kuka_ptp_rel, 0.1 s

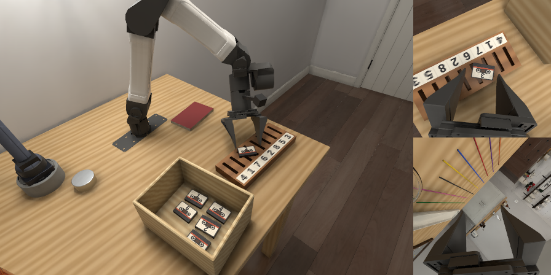R joints -23 -61 156 28 65 24, 280 -299 116, 86 8 -50, 24 80 55, 75. L joints -36 17 113 45 57 98, 416 397 54, 37 -41 -83, -74 -68 0, 66. Camera 613 -20 493, -47 57 -67, 80 59 -6

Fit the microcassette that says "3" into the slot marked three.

L: PTP_REL {A1 -1.39, A2 0.82, A3 1.14, A4 -1.57, A5 -3.40, A6 -1.26}
